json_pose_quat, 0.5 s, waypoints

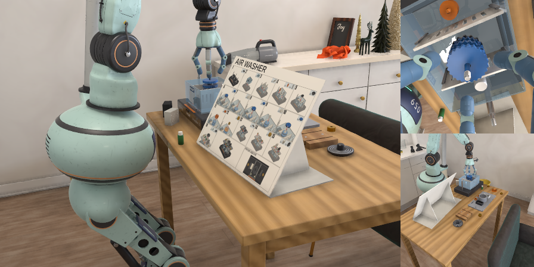R 317 144 177, 1 0 -100, 62 -78 0, 66, tips 0 -41 147, 35 20 147, -36 20 147. Base. Camera -182 -1335 496, 28 90 -34, 95 -31 -4
{"arm": {"position": [0.317, 0.144, 0.177], "rotation": [0.000, -0.944, -0.331, -0.004], "gripper": 0.066, "thumb": [0.000, -0.041, 0.147], "index": [0.035, 0.020, 0.147], "middle": [-0.036, 0.020, 0.147]}, "base": [0.000, 0.000, 0.000]}

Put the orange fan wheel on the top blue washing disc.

{"arm": {"position": [0.389, 0.171, 0.181], "rotation": [-0.001, -0.944, -0.330, 0.001], "thumb": [0.000, -0.042, 0.147], "index": [0.036, 0.021, 0.147], "middle": [-0.036, 0.021, 0.147]}}
